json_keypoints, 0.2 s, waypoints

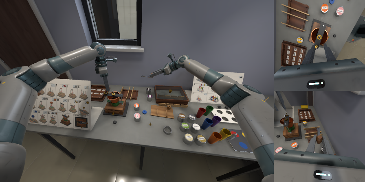R 854 -51 270, 32 75 -57, 92 -39 0, 27. L 663 279 249, -1 0 -100, -90 -44 1, 40. Base. Camera 143 9 639, 78 8 -62, 10 -100 0
{"right": {"points": [815.7, -141.7, 339.1, 832.2, -42.1, 270.1, 875.5, -60.2, 270.3]}, "left": {"points": [664.3, 278.8, 368.9, 636.6, 265.3, 249.1, 690.4, 291.8, 248.7]}, "base": [0.0, 0.0, 0.000]}

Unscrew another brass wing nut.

{"right": {"points": [815.9, -141.8, 338.9, 844.7, -47.2, 270.2, 863.3, -55.0, 270.2]}, "left": {"points": [672.3, 304.2, 356.5, 644.4, 293.1, 236.5, 700.3, 314.9, 236.5]}, "base": [0.0, -0.1, 0.000]}
